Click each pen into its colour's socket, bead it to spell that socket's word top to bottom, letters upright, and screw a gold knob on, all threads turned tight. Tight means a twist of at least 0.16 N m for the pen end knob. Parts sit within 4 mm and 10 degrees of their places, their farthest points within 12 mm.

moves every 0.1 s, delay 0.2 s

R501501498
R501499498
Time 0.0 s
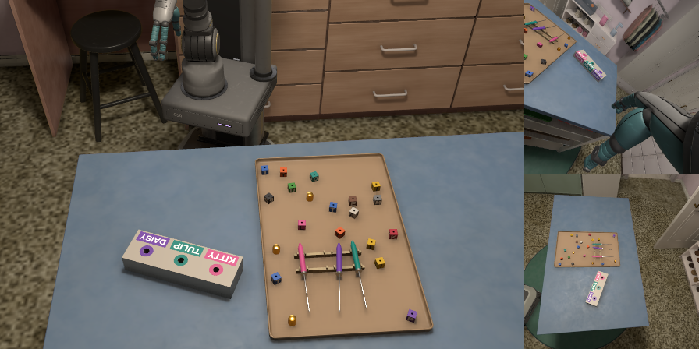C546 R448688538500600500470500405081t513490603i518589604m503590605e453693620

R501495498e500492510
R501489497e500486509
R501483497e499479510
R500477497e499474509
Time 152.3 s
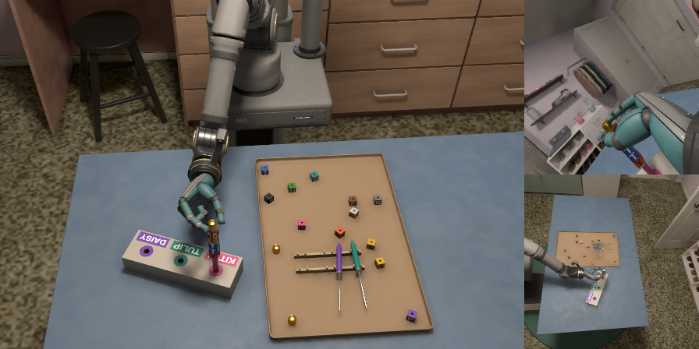C546 R478704422567504426426499433011t512524604i513556606m505538557e484652527

R494506497502451501500m500500502
R495506498502462501500t500499500
R498505500502477501500m500500502
Rm500500502
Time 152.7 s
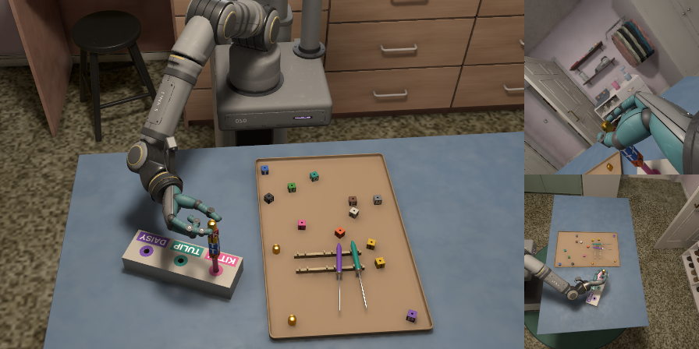C546 R477704421595504468468499405011t512523605i513556606m505537559e474663521

hold
Rm500500502
hold
hold
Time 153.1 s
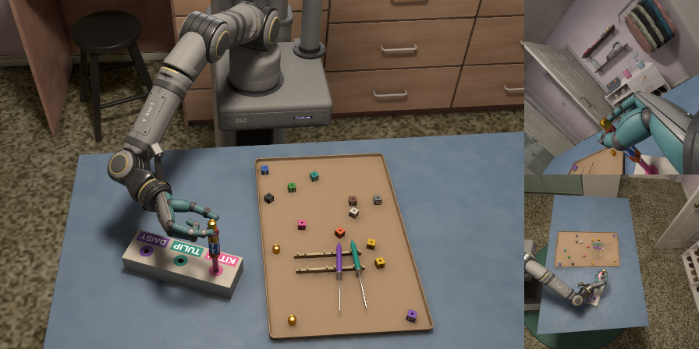C546 R477705422598505482482501402012t512522604i513556606m505537561e470672517

Rt500504500i500494499
R500501500499501500500
R500500501499507500500t500504500i500499500
R501500502499515500500t501500500i500498500
R502499504499530500500t501503499i501494498m500500499
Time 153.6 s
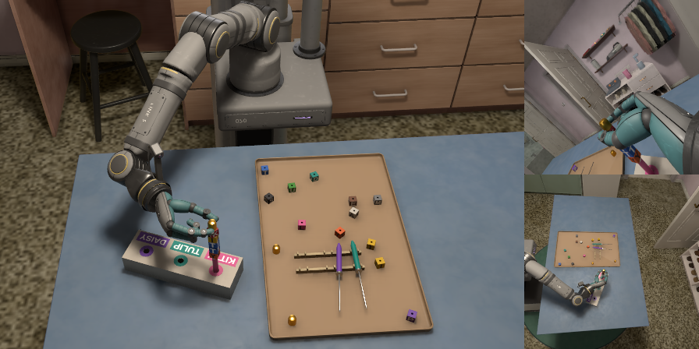C546 R477705422598505482481500402008t512525604i513554605m505537562e470672517

R504499506499543500500t501507498i502490497m500500497
R506500508500552500500t501508498i502490497e538446530
R507502509501554500500t501508498m500500497e545456526
R508503508502554500500i501491498m500500497
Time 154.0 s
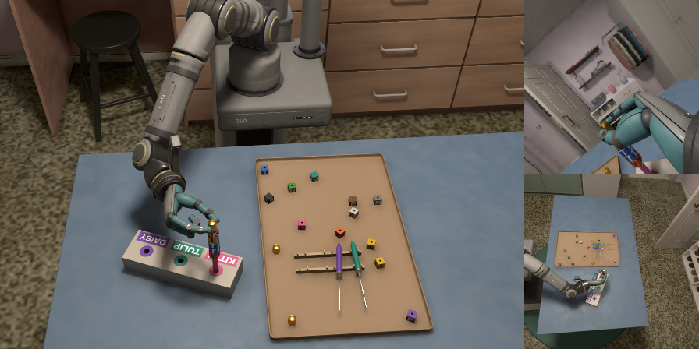C546 R477704421587504451451498413004t512527604i513551605m505537560e474661522

R508503507502554500500t503508498i501491497
R508503505501554499500i501490497m500500497
R509502503501555499500
R509502502500556499500
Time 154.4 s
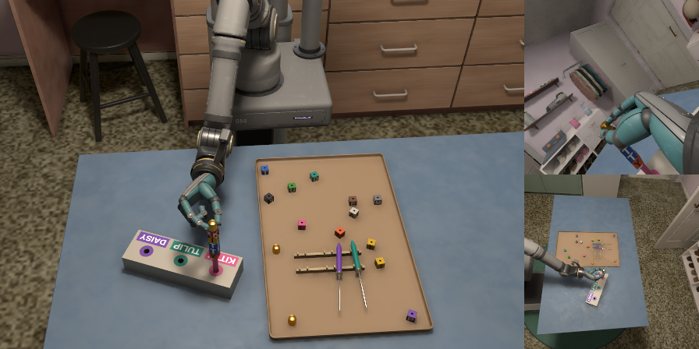C546 R478704422545504411411499455003t512528604i513551605m505537557e488650528

R509502501501557499500m500500498
R509503500501554499500
R508503500501545499500
R506503501501532499500t504508498m500501498
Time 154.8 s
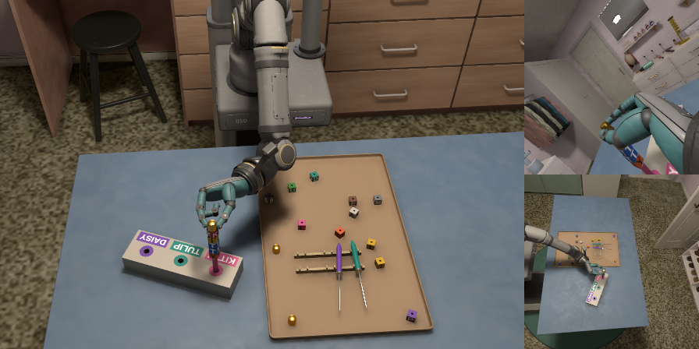C546 R478704422487504401401499513003t512528604i513551605m506537555e501654525

R503503501500514499500
R499502501500497500500t502506498i501493498m500500499
R496501501499478500500t500502499i501498499m500499501
R494500502500463500500t499500500i500501500
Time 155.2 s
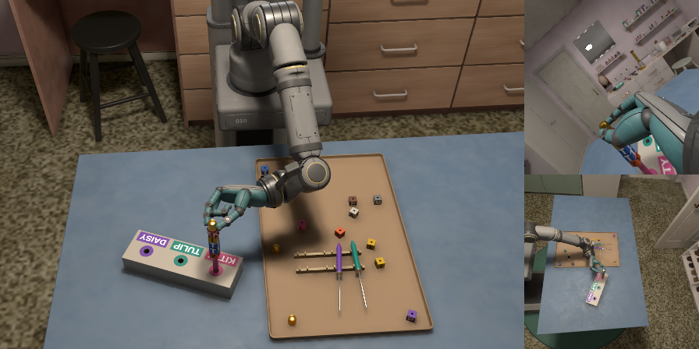C546 R479705423457505410410500544004t513528604i513551605m506538552e507665517

R492500502500452500500t499499500i500501500
R491502502501446500500t500498500i500501500
R491504502502445499500t500497500i500502500
R492506501503446499500
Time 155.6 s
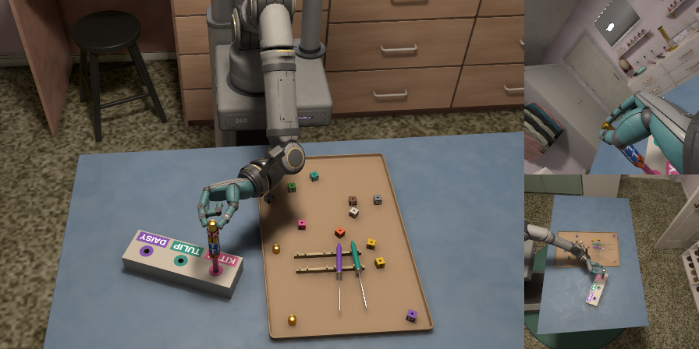C546 R478703422494503400400499506006t512527604i513553605m506537553e504656523

R492505500503446500500m500500501
R493505498502446500500t500499500m500500504
R492504496501445500500i500501500m500499506
R492504495501443500500t501499501
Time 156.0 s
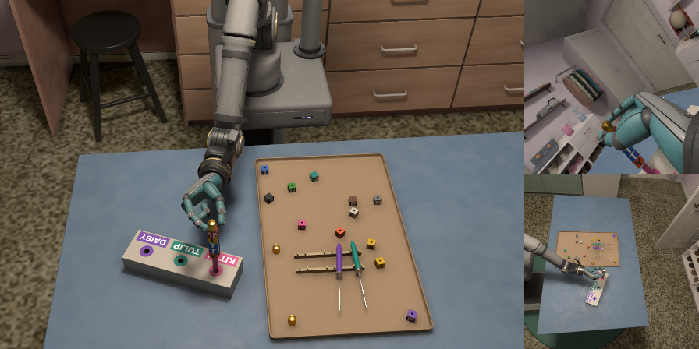C546 R478704422550504413413499450009t512524604i513555605m506537554e492650528

R493504495501443501500t501502501i500497500m500500505
R494505497502451501500t500504500i500495500
R496506499502463501500t500503500i500497500
R498504501502484501500t500506499i500495499
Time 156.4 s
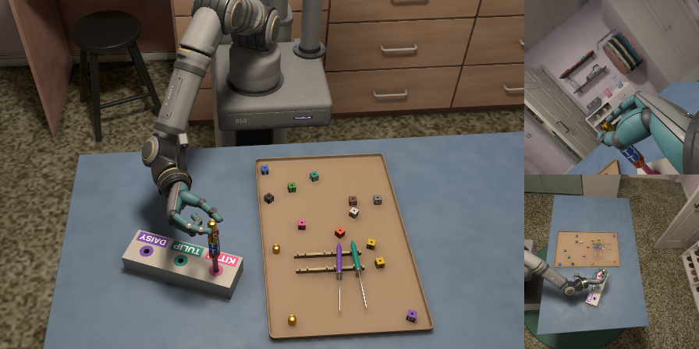C546 R477704421593504463463499407007t513525605i513553606m506536561e474663521

R500502502501504500500t501509497i501492497m500500498
R502499504499526500500t501511496i502489496m500500497
R504499506499542500500t501509497
R506500508499551500500m500500497
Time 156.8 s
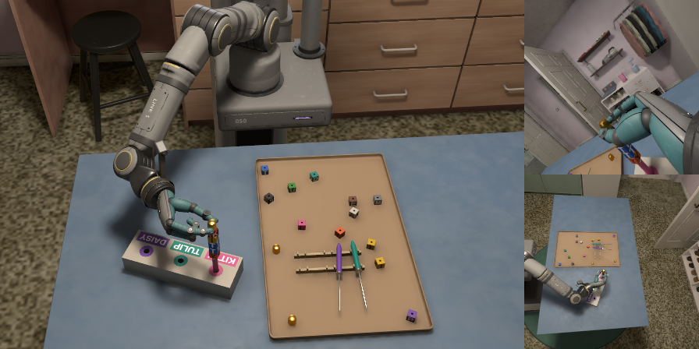C546 R477705421596505472472500404003t513529604i513552605m506536561e471668519

R507501509501554500500e543457526
R508502508501554500500m500500497
R507501507501554500500
R507501505501554500500
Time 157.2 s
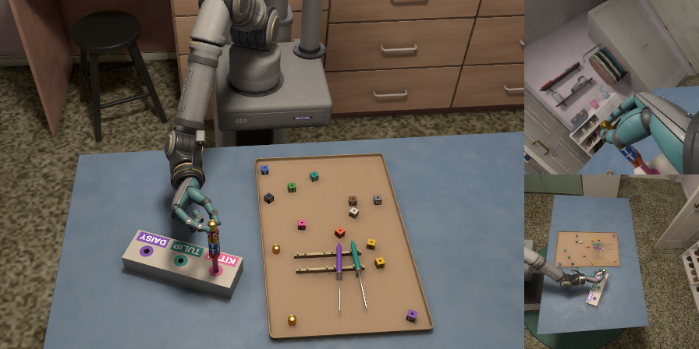C546 R477704422569504427427499431003t511529604i513551605m506537558e480654526

R508501504501555500500t503509497m500500498
R509500502500556500500
R509501501500557499500
R509501501500555499500t504509497i501490497m500501498
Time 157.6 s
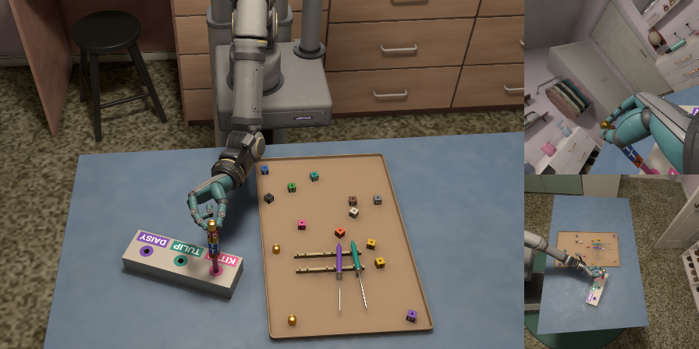C546 R478704422510504401401499490003t511529604i513551605m506537555e498652527

R507502501501545499500
R505502502501532499500
R502502502501514499500t504506499i501493498
R499501502500497500500t502503500i500496499
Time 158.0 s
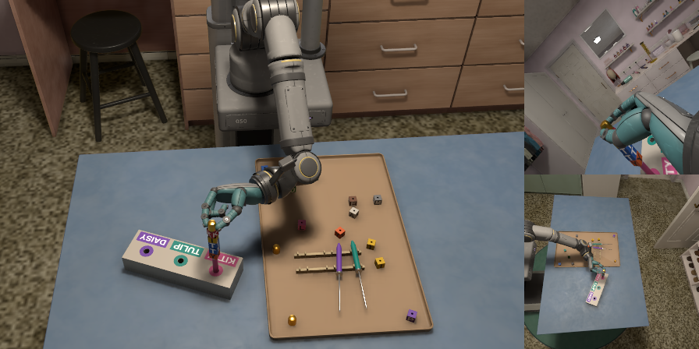C546 R479705422464505407407500536003t512529604i513551605m506538553e506661520

R496500502500478500500t500501500i500499500
R494500502499463500500t499500499i500501500
R492500502500452500500t500500499i500501500
R491502502501446500500t500499500i500502500
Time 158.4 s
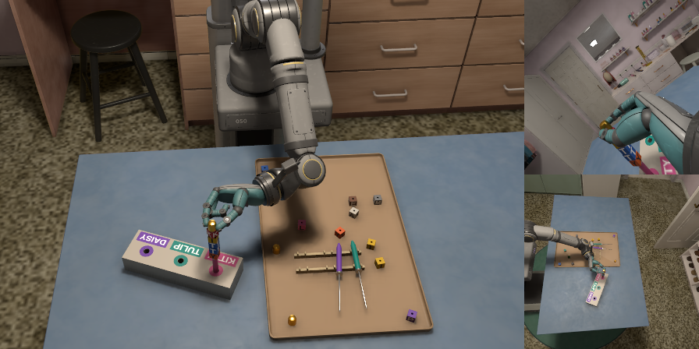C546 R479704422467505406405499533005t512528604i513552605m506538553e506662519

R491505502502445499500t500498500
R491507502503445499500
R492506500503446500500
R492505499502446500500t501498500i500501500m500499504
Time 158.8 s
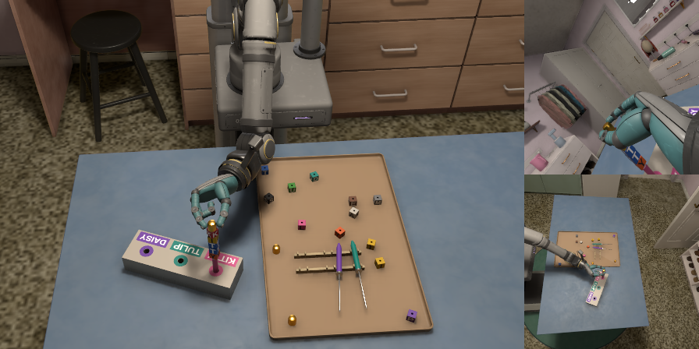C546 R478703422530503405405499470008t511526604i513554605m506538553e495650528

R493504497502445500500m500499506
R493505496502443500500t501498501m500499506
R493505495502443501500
R493506497502451501500m499500504
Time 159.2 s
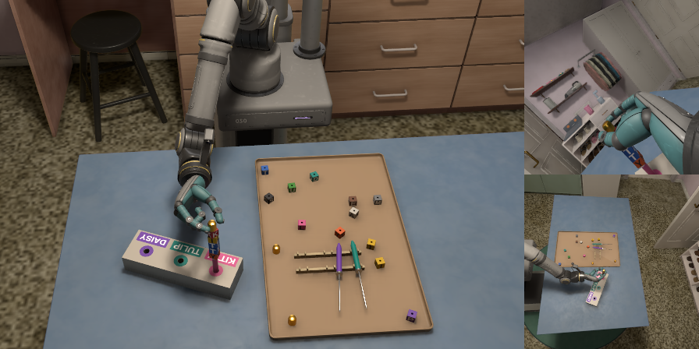C546 R478703421573504432432499427009t512524604i513555606m506536557e484652527

R495506498502462501500m499500502
R498505500502477501500m500500502
hold
R500502501500496500500
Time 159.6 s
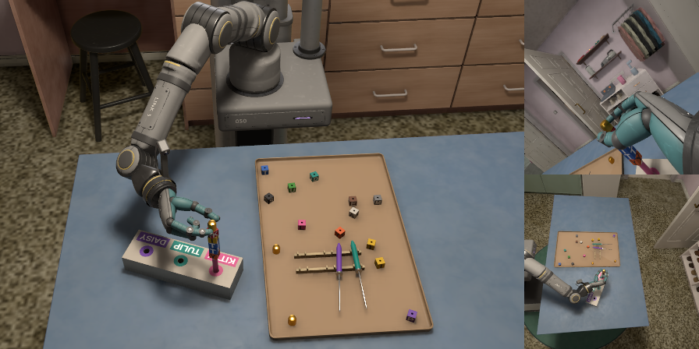C546 R477704421597505476476500403010t512523605i513556606m505536561e471667519

hold
hold
hold
Rt500504500i500498500
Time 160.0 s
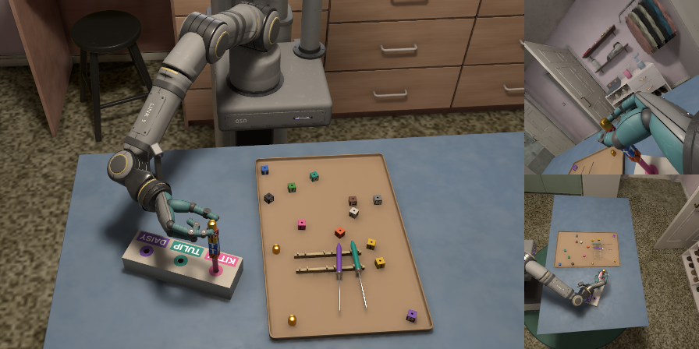C546 R477705422598505482482500402011t512523605i513556606m506536562e470672517

R500501500500501500500t501506499i501494499
R500501501500507500500t501509497i501490497m500500498
R501500502500516500500t501510497i502489497m500500497
R502499504499530500500
R503499506499543500500i501490497m500500497
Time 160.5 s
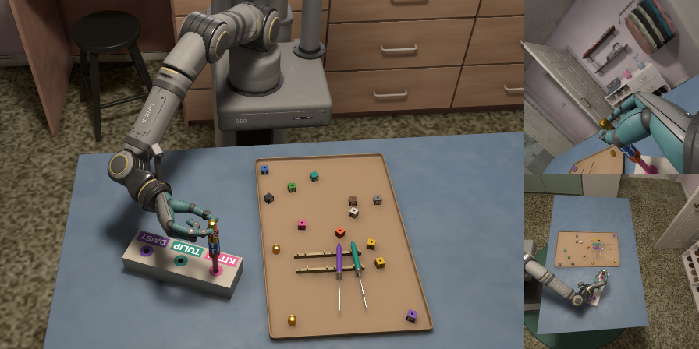C546 R477705422598505481481500402004t513528604i513553605m506536562e470671518

R505499508500551500500t501507498e537446530
R507501508501554500500t502508497m500500497e544456526
R508502508502554500500
R508502507501554500500t504509498m500500497
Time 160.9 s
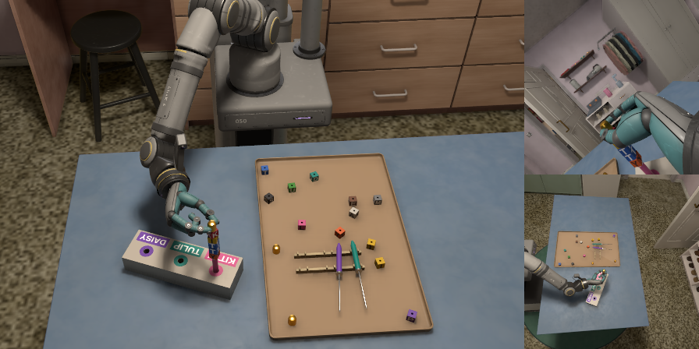C546 R477704421583504444444499417003t511529604i513551605m506536558e477657524

R508501505501554500500
R508501503500555500500
R508501502500557500500m500501498
R509501501500557499500
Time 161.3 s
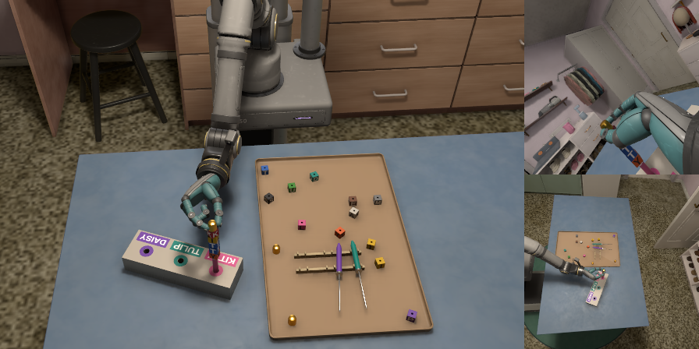C546 R478704422539504408408499461002t512529604i513552605m506536555e491650528

R509501501501555499500
R507502501501545499500
R505502501501532499500
R502502502500514499500
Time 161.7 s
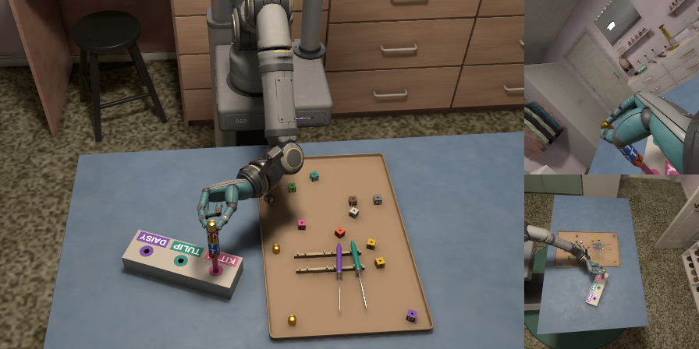C546 R478704422480504402402499520003t512529604i513552605m506537553e504657522

R499501502500497499500t503506498i501494498
R496500502499478500500t500502499i500498499
R493500502499463500500t499500500i500501500
R492500502500451500500t500499500i500501500
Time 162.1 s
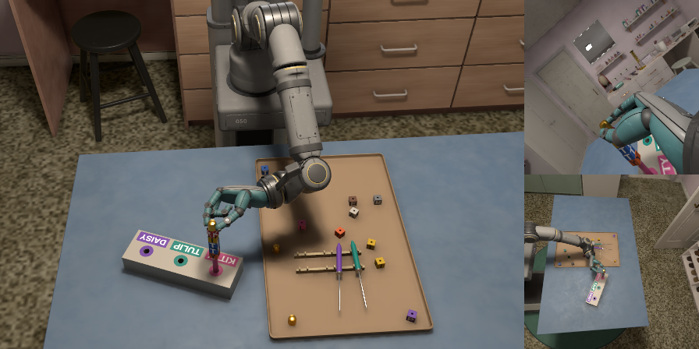C546 R479705422457506410410500543003t513529604i513552605m506537553e507664517

R491502502501446500500t500498500i500502500
R491505502502445500500t500498500i500502500
R491507502503446500500t500498500
R492506500503446500500i500499500
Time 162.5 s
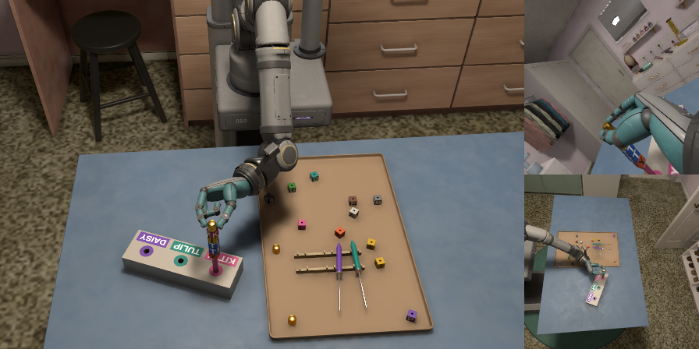C546 R478703422501503400400499499006t512527604i513554605m506537553e501653525

R492505499503446500500t501498500i500499500m500499504
R492504497502445500500t501498500i500501500m500500505
R492505496502443500500t501498500m500501505
R493505495502443500500t501502500i500498500m499500507
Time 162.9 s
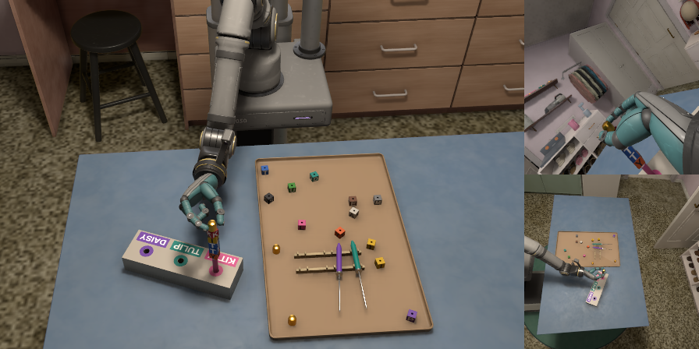C546 R478704422556504417417499444008t512525604i513555605m506537554e488651528

R494506497502451501500t500504500i500496500
R496507499502463501500
R498505501502484501500t500499500i500499500m500500501
R500503502501504500500t501503499i501496499m500500499
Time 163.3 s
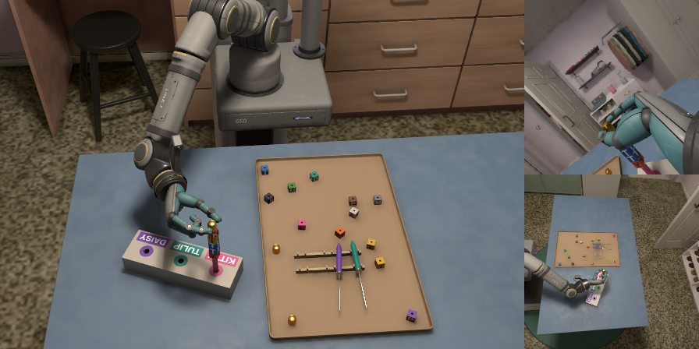C546 R477704421593504463463499407007t513526604i513554605m505536562e473663521

R502500504499526500500t501507498i501492498m500500497
R504499506499542500500t501510497i501490497
R506500508500551500500m500500497
R507501509501554500500m500500497e544456526
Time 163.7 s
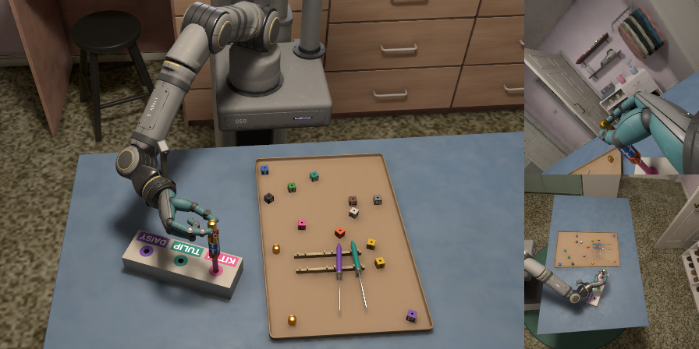C546 R477705421595505468468500405004t513528604i513552605m505536561e472666520

R507502508501554500500i502491497
R508502506501554500500t503508498m500500497
R507501505501554500500
R508501504501555500500
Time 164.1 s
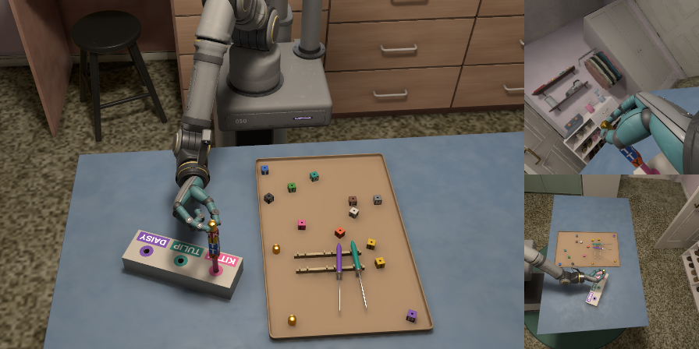C546 R478704422563504423423499437003t511529603i513552605m505537558e483652528

R508501502500557499500i501491497m500500498
R509501501500557499500
R509502501501555499500
R508503501501545499500m500501498
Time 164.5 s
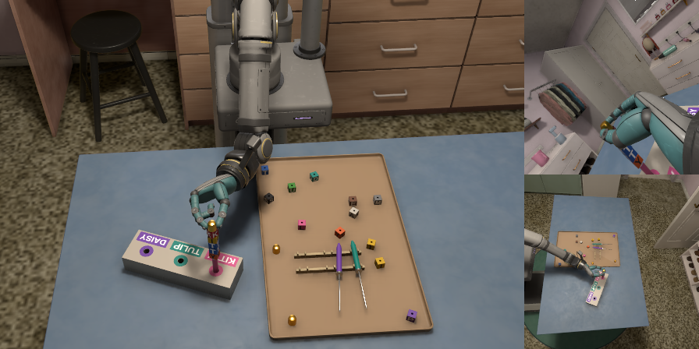C546 R478704422510504401401499489003t511529604i513552605m505537555e498652527

R505503501501532499500
R502503501501514499500t504507498i501493498
R499502501500497499500t502504499i500496499
R496500502500478500500t500501500i500499500
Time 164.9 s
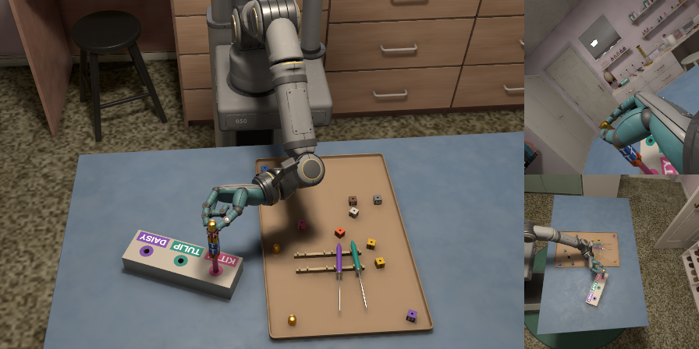C546 R479705422460505408408499540003t512529604i513551605m505537553e506663518

R494500502499463500500t499500500i500501500m500500501
R492500502500452500500t499499500i500501500
R491502502501446500500t500498500i500501500
R491504502502445500500i500501500
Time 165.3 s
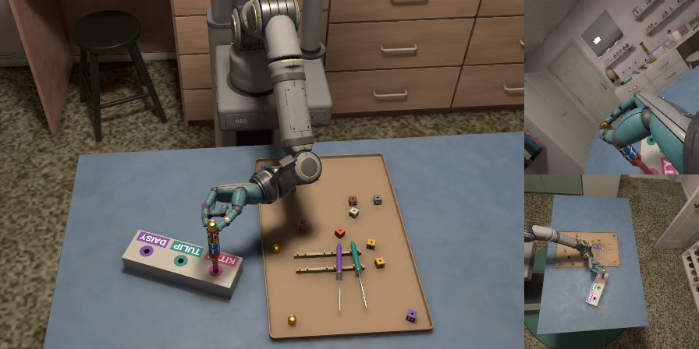C546 R479704422479504402402499521005t512528604i513553605m505538553e503656523

R492506501503446499500
R492506500503446499500
R492505498502446500500t500498500m500500502
R492504497501445500500m500501503
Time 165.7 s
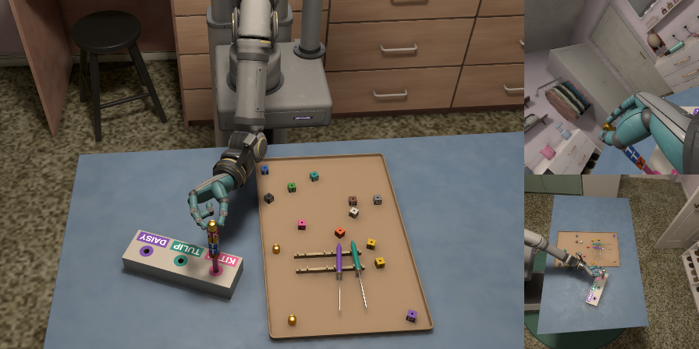C546 R478704422537504407407499463008t512526604i513554605m505538553e491650528

R493504495501443500500t501498500i500501500m500499505
R493505495502443501500t501498500m500500504
R493506497502451501500m500501503
R495506499502462501500m500499503
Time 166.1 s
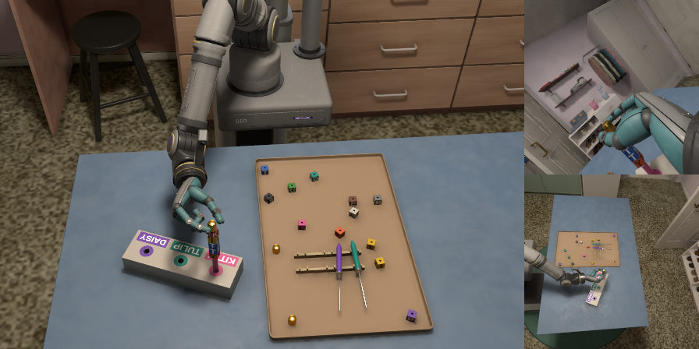C546 R478704421582503444444499417010t512524604i513555605m505537557e476659523

R497504500502477501500m500499503
Rm500499503
hold
R501501500
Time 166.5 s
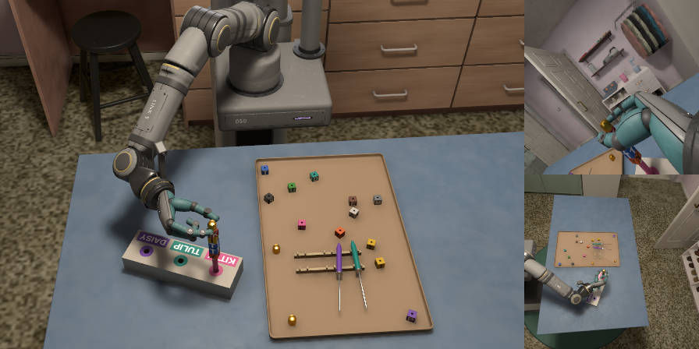C546 R477705421598505479479500402011t512523604i513556605m505536561e470671518

hold
hold
R500501500
Rt500502500i500497500
Rt500504500i500495500
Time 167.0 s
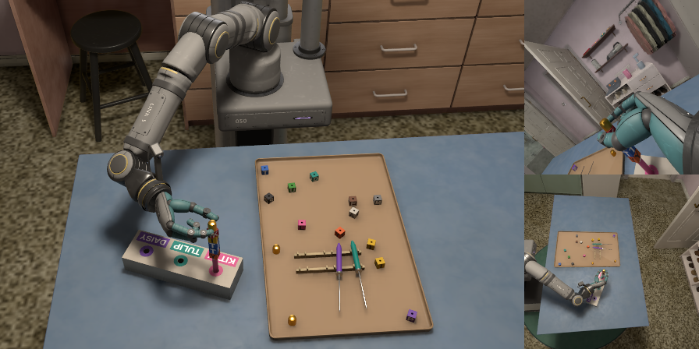C546 R477705422598506482482500402010t513523604i513556605m505536562e470672517

R500500501499501500500i500499500
R501500502499507500500t500503501
R501500503499516500500t500499500i500496499
R503499504499530500500t500503499i501491498m500500499
R504499506499543499500t501507497i502488496m500500497
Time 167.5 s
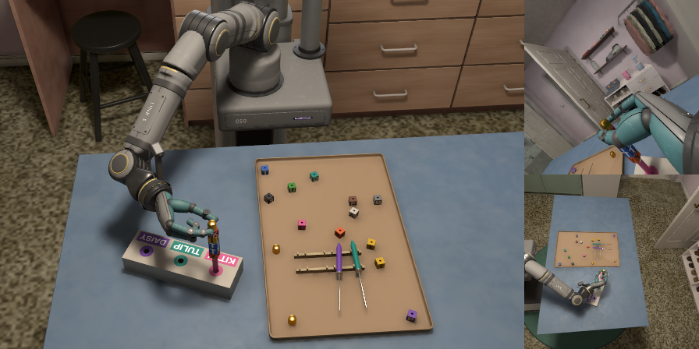C546 R477705422598505479479500402007t513527605i513555606m505536562e470671518

R506500508500551500500t501508497i502489496
R507501509501554500500t502508498i502490497m500500497e543456526
R508503509502555500500m500500497
R508503507502555499500
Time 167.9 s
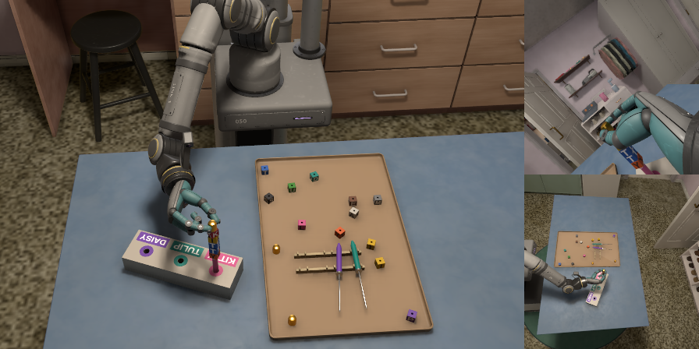C546 R477704421578503438438498422004t511528603i513551605m505537560e476657525

R508502506501555499500m500500497
R508502504501556499500
R509501502500557499500
R509502501501557499500m500500498
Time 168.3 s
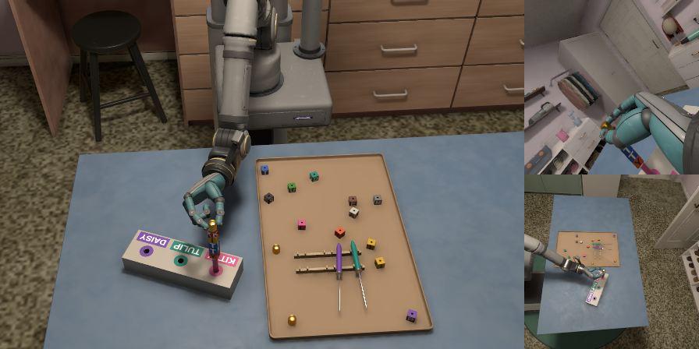C546 R478704422524504403403499476003t511528604i514551605m506537556e494650528

R509502501501554499500
R508503501501544499500
R505503501501530499500t504508498m500501498
R502503502500512499500
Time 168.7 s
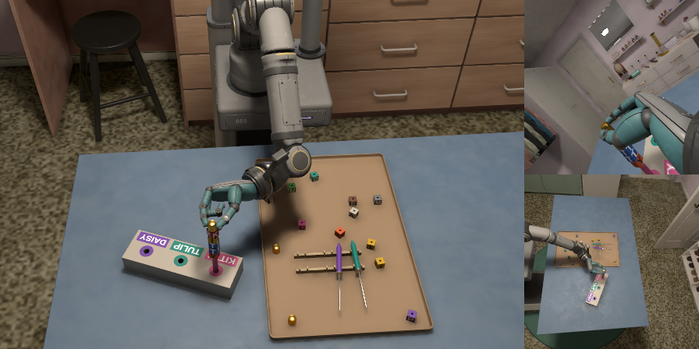C546 R478704422473504404404499527003t511528604i514551605m506537554e503657522

R499502502500495500500t502505499i500493498m500500499
R496500502499477500500t500502499i500498499m500499501
R494500502499462500500t499500500i500501500
R492500502500451500500t499499500i500502500
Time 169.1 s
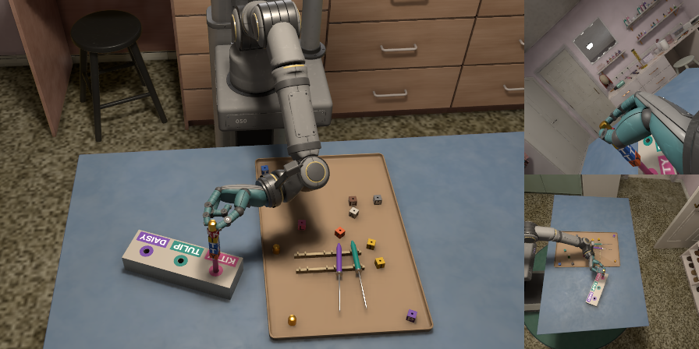C546 R479705423460505408408500540004t513528604i513551605m506537553e506664518

R491502502501446500500t499498500i500502500
R491505502502445500500t500497500
R492506501503446500500t500498500
R492506500503446500500t500498500i500501500m500500503
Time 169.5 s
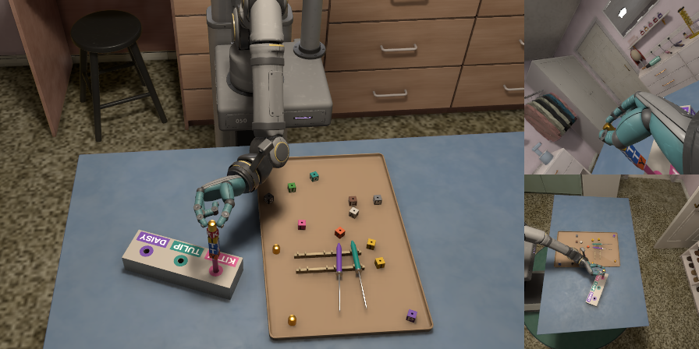C546 R478703422510503401401499490007t512526604i513554605m506537554e500653526

R493505498502445500500t501499500i500501500m500500505
R492504497502444500500m500500505
R492504495502443500500m500500502
R492505495502444501500t501502500i500497500m500500504
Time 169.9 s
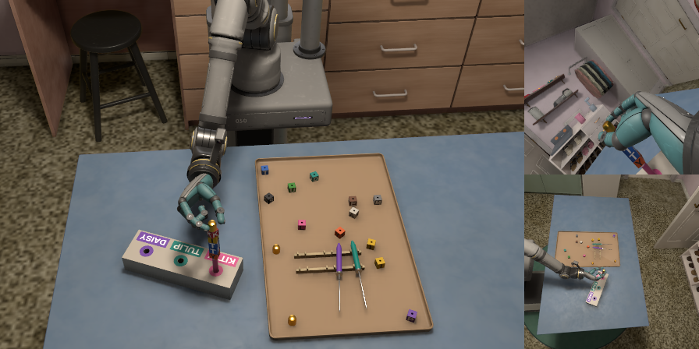C546 R478703422563504423423499437010t512524604i513555605m506536557e487651528

R494506497502452501500t500504500i500495500
R495506499502465501500
R498504501501486501500t500499501i500499500
R500502503500507500500t500502499i500495498
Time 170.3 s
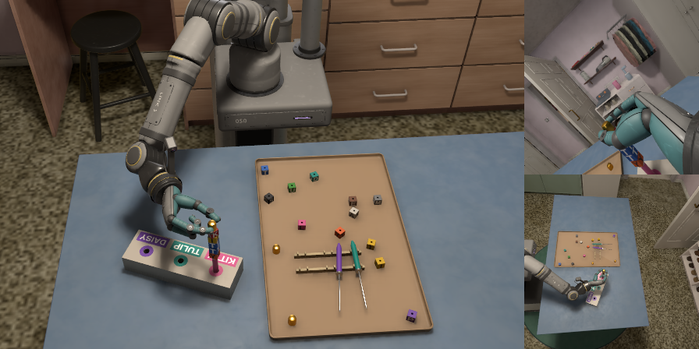C546 R477704421595504469469499405006t513526604i513553606m506536562e473664521

R503499505499528500500t501506498i501491497m500500498
R505499506499543500500t501509497i502489496m500500497
R506500508500552500500t501507498
R507501509501554500500t501505499i501493498m500500497e544458525
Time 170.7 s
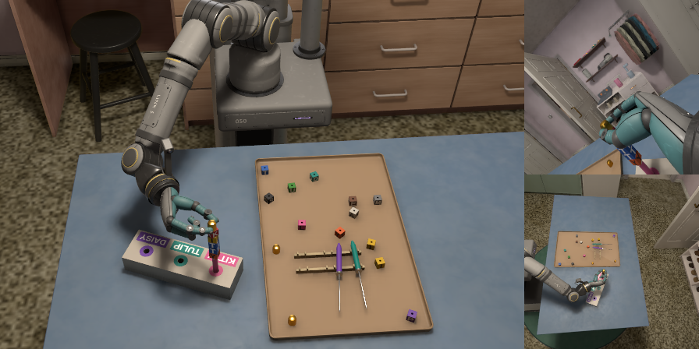C546 R477704421592504462462499408003t513528603i513552605m506536561e472665520

R508502508502555500500t503506499i501492498
R508502507502555500500t503508498i501491497m500500497
R508502505501555499500t504508498i502490497
R508502504500556499500m500500497
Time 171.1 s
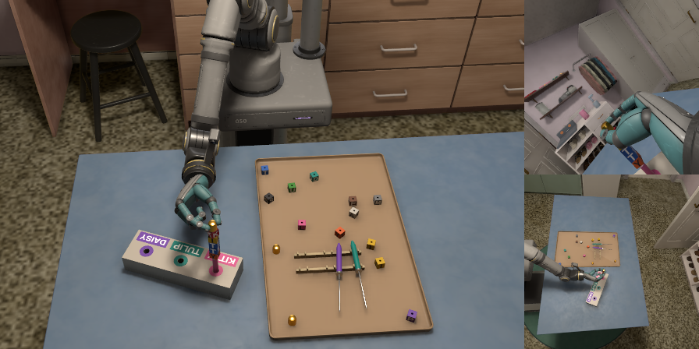C546 R478704422556504417417499444003t511528604i513552605m506537558e484651528

R509502502500557499500
R509502501501558499500m500500498
R509502501501554499500
R507503501501543499500
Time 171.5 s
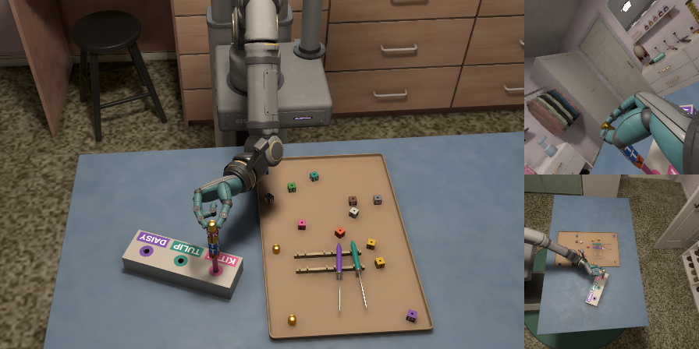C546 R478704422500503400400499500003t511528604i513551605m506537555e498652526

R505503502501528499500t505508498m500501499
R502502502501510499500t504505499i500493498
R499501502500493500500t502503499i500496499
R496500502499475500500t499501500i500499500m500499500
